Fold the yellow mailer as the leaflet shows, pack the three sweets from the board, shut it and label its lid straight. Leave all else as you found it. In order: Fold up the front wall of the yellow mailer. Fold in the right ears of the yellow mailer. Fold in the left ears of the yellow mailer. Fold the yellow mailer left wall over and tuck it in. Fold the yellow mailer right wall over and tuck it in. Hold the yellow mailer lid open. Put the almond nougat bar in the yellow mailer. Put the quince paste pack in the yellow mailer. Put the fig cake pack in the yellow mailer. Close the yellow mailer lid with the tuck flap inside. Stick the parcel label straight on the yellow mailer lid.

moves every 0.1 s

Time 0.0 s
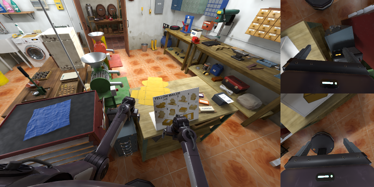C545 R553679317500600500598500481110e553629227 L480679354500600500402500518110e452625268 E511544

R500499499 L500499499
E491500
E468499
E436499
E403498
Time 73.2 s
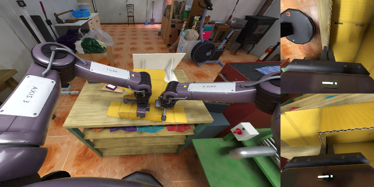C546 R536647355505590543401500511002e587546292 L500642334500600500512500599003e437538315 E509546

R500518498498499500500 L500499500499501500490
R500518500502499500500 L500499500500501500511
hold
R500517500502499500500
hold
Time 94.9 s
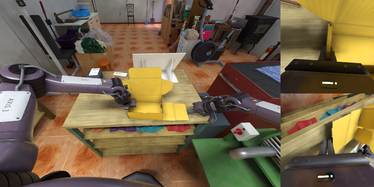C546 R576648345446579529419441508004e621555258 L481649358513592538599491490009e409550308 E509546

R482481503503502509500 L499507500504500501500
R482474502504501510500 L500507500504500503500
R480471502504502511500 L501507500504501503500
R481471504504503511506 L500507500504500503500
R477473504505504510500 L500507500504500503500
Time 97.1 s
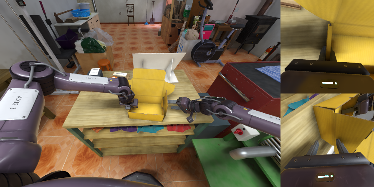C546 R546633351434556550439421506059e622560255 L481648358504592539599501489009e416549311 E509546

R491500500500500498500
R482500501500501496503
R475498502499501493500
R471497503498500489503
R470497502498499486500
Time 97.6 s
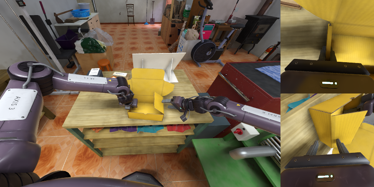C546 R538633352441563550431428509061e619559261 L480648358504592539600499490009e414549310 E509546

R474501501498498483495
R486505501498499481500e481486529 L500507499
R492506500498500481500e478484529
R495507499498500481500
R496509499497500481500
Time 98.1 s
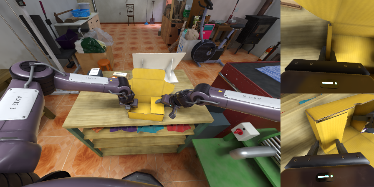C546 R531634353465581547411455510057e609551275 L481648358503592539600501490009e416549311 E509546

R497511500497500481500
R498512500497500481494
R500515499497500481500
R502516499498500482460
R505516498498500485490
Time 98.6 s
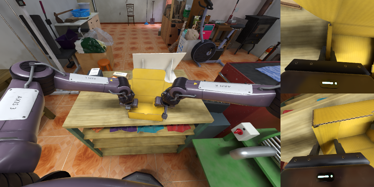C546 R532640353496590544401490512040e593547288 L481648358503592539600501490009e416549311 E509546

R506517498498499490490
R502513498498499496490 L501507500504501499500
R502509498498499499490
R503504499499500500490
R505497499500500500490
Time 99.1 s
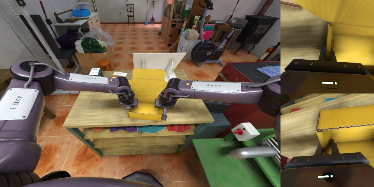C546 R534642352504591542401499511022e590547290 L481648358504592539600500490009e416549311 E509546

R505499499500500499490
R504501500500500498490
R504501500500500497490
R504500500500501498490
hold
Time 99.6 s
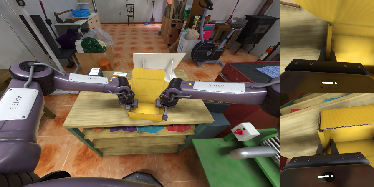C546 R535642352502591542401498511019e592547289 L481648358504592539599500490009e416549311 E509546

R504501500500500497491
R504501500500500497491
R504501500500501497491
hold
hold
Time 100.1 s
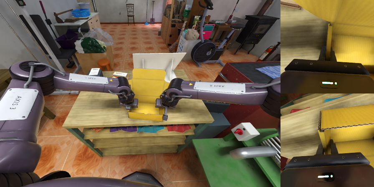C546 R535642352502591542401497511018e592547289 L481648358504592539599500490009e416549311 E509546

hold
R501497502500500497500
R498494503500499497500
R499494502
R500495501
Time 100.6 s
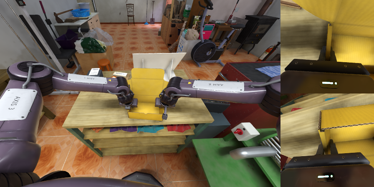C546 R535641352504591542401499510016e591546289 L481648358505592539600498490009e415549310 E509546

R502497500
R503498500
R503499500
hold
hold
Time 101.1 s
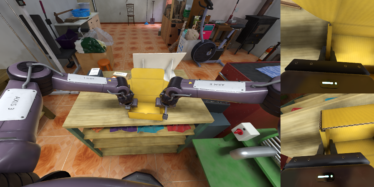C546 R535641352503591542401499510015e591546289 L481648358506592539599498490009e415549310 E509546

hold
R500502501499500499515
R497505501
R496505500499500499500
R496504500
